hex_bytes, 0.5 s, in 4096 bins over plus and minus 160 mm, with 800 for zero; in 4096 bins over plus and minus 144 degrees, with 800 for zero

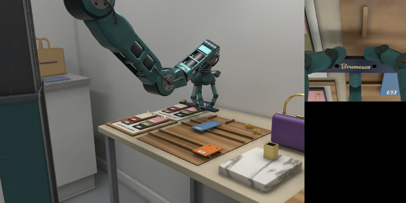R 198 327 1205, 0 100 0, 15 0 -99, 32, tips 0 -23 152, 19 11 152, -24 14 153. Base. Camera 1193, -1 24 97, 100 4 0

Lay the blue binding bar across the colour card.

29E60F831800800800E20800800800800800800800800800800800800
